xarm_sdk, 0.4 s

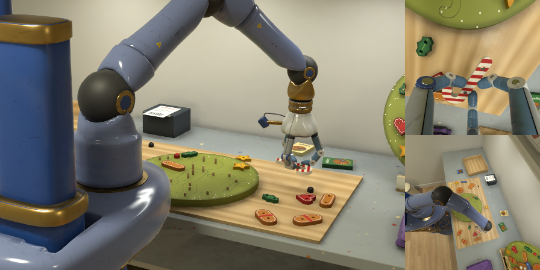R 540 -252 63, 1 0 -100, 98 -20 1, 21, tips 0 -20 133, 14 9 132, -15 9 132. Base. Camera -1008 -715 650, 86 41 -30, 43 -90 2
arm.set_servo_cartesian([539.9, -252.2, 63.3, 179.4, -0.1, 78.7])
arm.set_gripper_position(125)
arm.move_thumb(0.0, -20.5, 132.6)
arm.move_index(14.5, 9.3, 132.3)
arm.move_middle(-15.2, 9.1, 132.2)
base.move(0.0, 0.0, 0.0)

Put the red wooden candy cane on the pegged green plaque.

arm.set_servo_cartesian([495.6, -199.1, 63.9, 180.0, -0.1, 119.7])
arm.set_gripper_position(110)
arm.move_thumb(0.0, -18.9, 131.9)
arm.move_index(14.5, 7.4, 131.3)
arm.move_middle(-14.7, 7.7, 131.4)
base.move(0.1, 0.1, 0.0)
